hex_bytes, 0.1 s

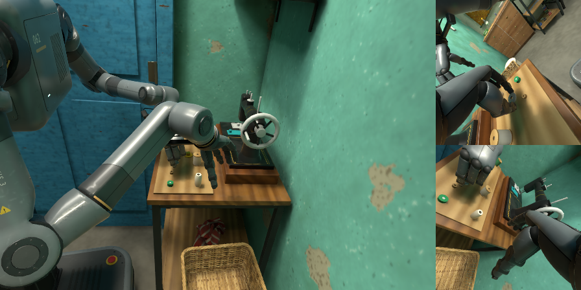R 45 414 567, 34 94 -8, 26 -1 97, 96, tips 17 -13 122, 29 106 123, 6 107 125, -18 107 121. L -97 490 711, 25 97 -4, -16 8 98, 10, tips 16 -27 124, 25 -63 125, 6 -44 67, -13 -42 60. Base. Camera 548, 5 50 86, 100 -10 0

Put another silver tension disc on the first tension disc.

80080080080080080000080080080080080080080080080080080080071384877C7D67F274BFFF800800800800800800800800800800800800800800800
